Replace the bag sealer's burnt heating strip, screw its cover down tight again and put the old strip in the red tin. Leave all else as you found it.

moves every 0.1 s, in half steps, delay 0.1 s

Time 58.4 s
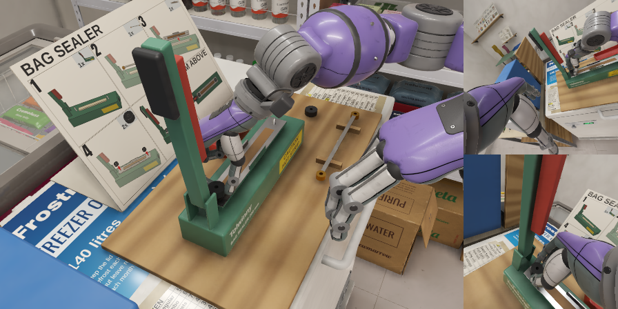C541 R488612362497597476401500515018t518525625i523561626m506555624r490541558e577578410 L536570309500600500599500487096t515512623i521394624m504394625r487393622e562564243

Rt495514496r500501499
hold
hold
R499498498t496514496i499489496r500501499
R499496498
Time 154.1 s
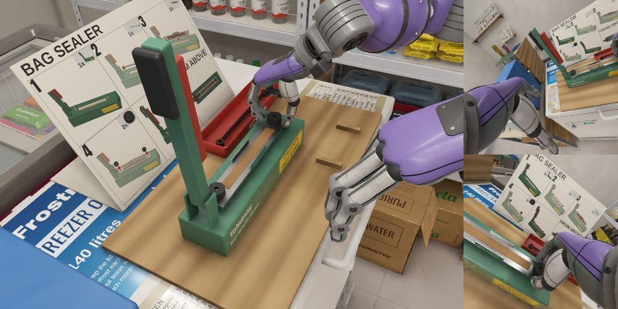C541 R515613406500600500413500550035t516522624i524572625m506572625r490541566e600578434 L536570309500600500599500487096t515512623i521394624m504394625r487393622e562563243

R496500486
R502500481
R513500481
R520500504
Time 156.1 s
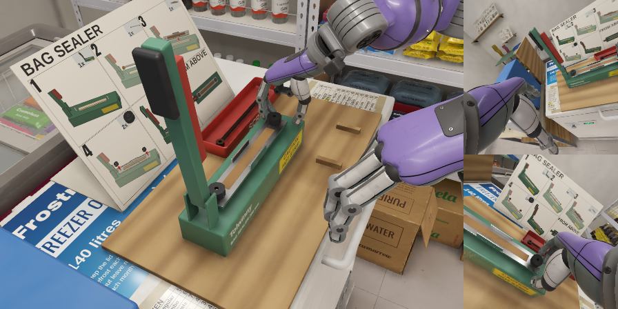C541 R519612407499600500413499550039t516522624i525579626m507573625r490541566e604578436 L536570309500600500599500487096t515512623i521394624m504394625r487393622e562563243

R439500529i499492499m500501500
R443500496i500499500
R474500464m500501500
R478498457
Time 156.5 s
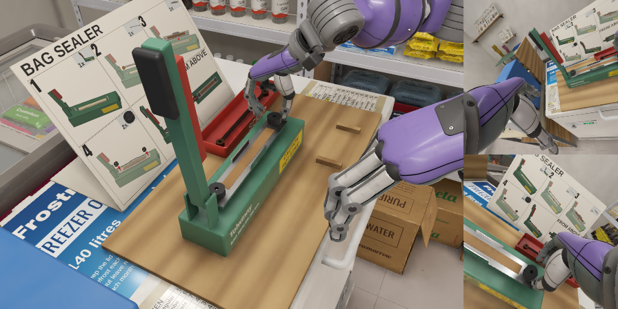C541 R513613411501600500413501550035t514521624i523570625m506572625r490541566e601578434 L536570309500600500599500487096t515512623i521394624m504394625r487393622e562563243

R471498458t506502500i500501500e468490475
R511500462t509507500
R557500471t507509499
R554498506t501503500
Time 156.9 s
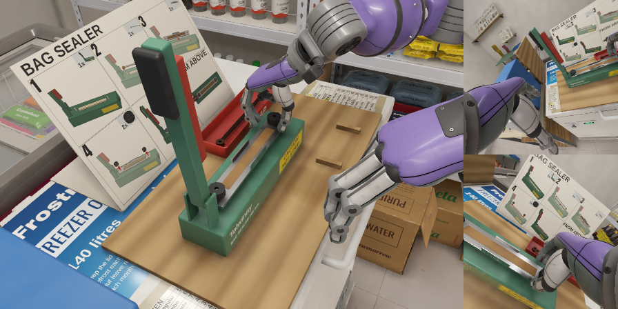C541 R512613402500600500413500550038t515519624i524572625m506572625r490541566e596577431 L536570309500600500599500487096t515512623i521394624m504394625r487393622e562563243

R528498535500498500500t499500500
R525502548499486498500t498499500m498490498
R531502543499474498500m499491498
R501502515501470497500i497492499m500497499
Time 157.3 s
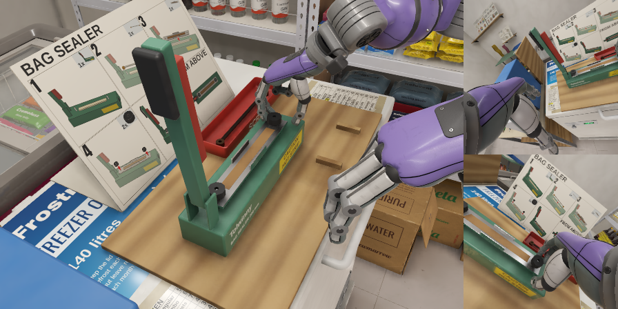C541 R520613408500600500410500543039t516522624i525579626m506572625r490541566e605579437 L536570309500600500599500487096t515512623i521394624m504394625r487393622e562563243

R459500479500468500500i498491499m500501500
R457500474500466500500i500494499m500502501e479496488
R482500486500468500500
R497498499498480501500i501500500
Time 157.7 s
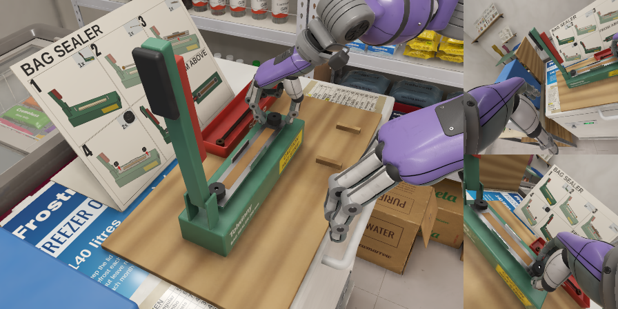C541 R515613406500600500403500522035t515522624i523571625m506572625r490541566e605579437 L536570309500600500599500487096t515512623i521394624m504394625r487393622e562563243

R501500502i501503501
hold
hold
Rt500502500i500497500m500497500
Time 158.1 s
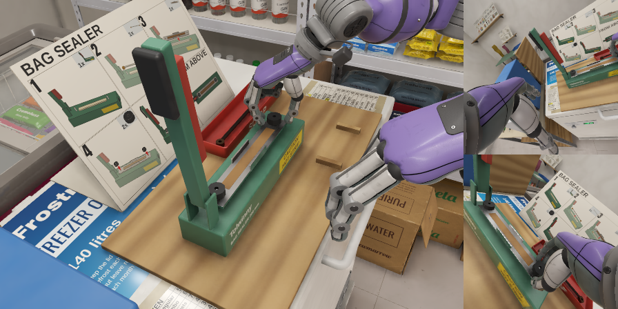C541 R515613406500600499401500514035t515522624i524572626m506572625r490541566e605579437 L536570309500600500599500487096t515512623i521394624m504394625r487393622e562563243

Rt500504501i500494500m500495500
Ri500494500m500495500
Rt500504500i500494500m500495500
Rt500506500i500494500m500495500
